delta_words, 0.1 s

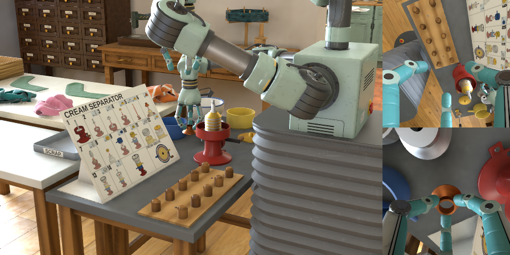R -8 594 1811, 0 100 0, -6 0 -100, 27, tips 0 -21 146, 19 11 146, -19 10 146. L -20 293 1446, 0 100 0, -95 0 30, 67, tips 0 42 146, 36 -21 146, -36 -21 147. Base. Camera 675, 0 32 95, 100 0 0

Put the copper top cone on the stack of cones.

R right 16 up 63 near 22 tipaway 0 close 15t500507497i490494496m509495496 L right 0 open 1t500500500i500500500m500499500 B500500500
